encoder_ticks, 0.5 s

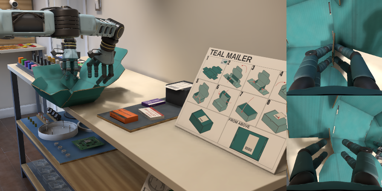R joints 89 10 -100 52 -63 80 106, 544 -14 930, -22 30 -93, -32 88 36, 36, tips 19 -25 131, 19 27 131, -19 26 132, -19 -26 131. L joints 64 49 -68 83 -93 89 120, 505 247 884, -12 -22 -97, -1 98 -22, 0, tips 19 6 131, 19 -8 130, -19 -8 131, -19 5 130. Torso joints 702. Base. Camera 19 -1390 1275, 46 85 -28, 88 -48 -1
3059,2166,912,2639,1335,2956,3258,36,19,-25,131,19,27,131,-19,26,132,-19,-26,131,2771,2605,1275,2991,992,3061,3418,0,19,6,131,19,-8,130,-19,-8,131,-19,5,130,702,0,0,2048

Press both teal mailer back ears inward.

3016,2105,916,2517,1339,2973,3159,32,19,-24,131,19,25,131,-19,24,132,-19,-24,131,2770,2604,1274,2990,991,3059,3418,0,19,-8,123,19,13,119,-19,13,119,-19,-12,119,702,0,0,2048
